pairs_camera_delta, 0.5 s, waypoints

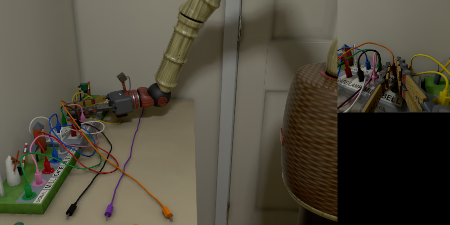R -295 -4 1039, -94 20 -27, -32 -35 88, 13. Base. Camera 433, -1 -93 -36

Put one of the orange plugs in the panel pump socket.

position x=-1 y=-1 z=+0 rotation rx=+0.1 ry=+0.2 rz=+0.0 grip=+15 | base forward=+1 left=+0 turn_left=+0.0
